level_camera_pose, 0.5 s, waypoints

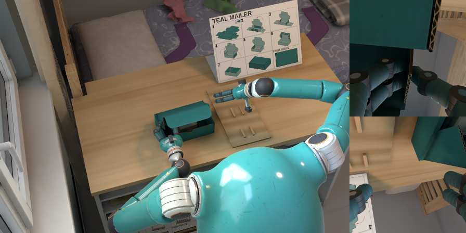R 164 1421 1303, -52 70 49, -82 -25 -52, 83, tips 0 -51 146, 12 49 146, -12 49 147. L -95 1467 1202, -29 2 96, -96 3 -29, 0, tips 0 8 144, 12 -5 145, -12 -7 146. Base. Camera 2374, -3 76 64, 100 3 0
R541855576448570549418475448083t500500500i500500500m500500500 L476867550471502596404503471000t500500500i500500500m500500500 B500500500

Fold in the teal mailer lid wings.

R523857586428569498444440444083 L476868551470503595405503470000t500480489i500518490m500517491
